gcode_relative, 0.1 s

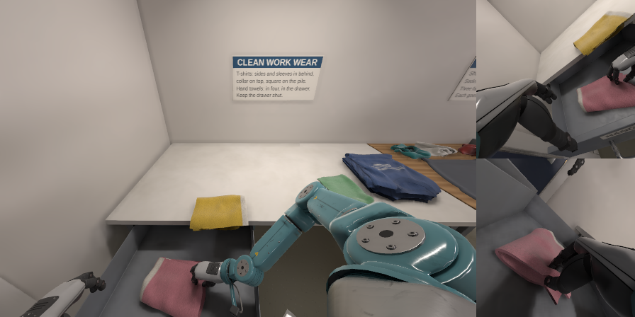R 427 -158 696, 31 17 -93, 81 46 36, 13, tips 15 32 124, 21 59 127, 4 61 126. L 455 74 902, 8 -5 -100, -85 52 -9, 88, tips 15 5 125, 21 -98 125, 4 -98 126. Base. Head -45 30. Camera 144 -64 1354, 61 -61 -50, -71 -71 0

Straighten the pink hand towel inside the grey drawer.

T1 G91 G1 X0.0 Y0.0 Z0.0 A0.0 B0.0 C0.0 S0.0
T1 M100 (thumb) 2.1 13.1 -8.0
T1 M100 (index) 0.1 -8.8 -5.9
T1 M100 (middle) 1.0 -4.1 -3.0
T2 G91 G1 X0.0 Y0.0 Z0.0 A0.0 B0.0 C0.0 S88.1
